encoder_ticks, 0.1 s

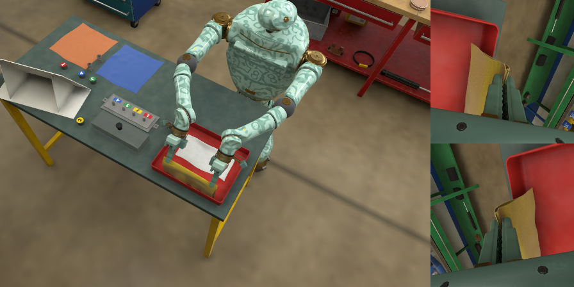R joints 101 9 -87 43 82 -70 -30, 795 -124 967, 64 0 -77, -77 1 -64, 3. L joints 102 1 -91 32 86 -67 -34, 800 91 962, 64 0 -77, 77 -1 64, 3. Torso joints 246. Base. Camera 1377 269 2271, -49 -17 -85, -46 88 9
3199,2147,1059,2536,2978,1252,1712,3,3209,2054,1011,2411,3023,1290,1664,3,246,0,0,2048

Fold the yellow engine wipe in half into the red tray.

3193,2176,1038,2598,2969,1248,1760,1,3207,2088,985,2483,3022,1286,1713,2,246,0,0,2048
